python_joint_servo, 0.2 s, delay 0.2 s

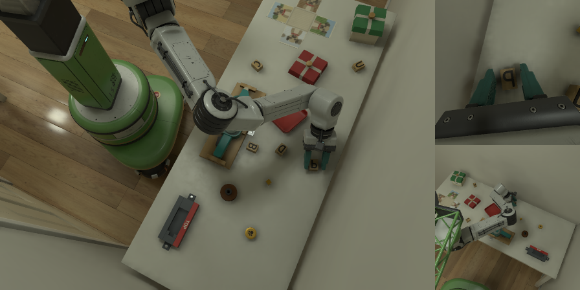R joints 54 88 -117 95 58 -86 -48, 881 -270 30, 7 -57 -82, -99 -14 1, 44. Torso joints 362. Base. Camera 725 -641 1165, -14 31 -94, 97 22 -7
arm.servo_j([0.943, 1.543, -2.039, 1.656, 1.007, -1.499, -0.836])
arm.gripper.move(0.044)
torso.move(0.362)
base.move(0.000, 0.000, 0.000)

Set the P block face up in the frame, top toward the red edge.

arm.servo_j([0.945, 1.543, -2.039, 1.658, 1.006, -1.499, -0.837])
arm.gripper.move(0.000)
